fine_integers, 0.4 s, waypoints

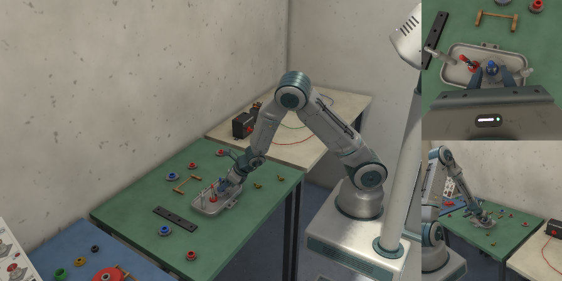R 571 130 56, 61 17 -77, 27 -96 0, 41. Base. Camera -165 1069 970, 55 -66 -50, -79 -60 -7
57148,12956,5566,-28473,-3982,-10175,4146,0,0,0

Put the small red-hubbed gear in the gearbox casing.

52721,15428,8837,-27988,-5196,-10065,4146,-2,0,0
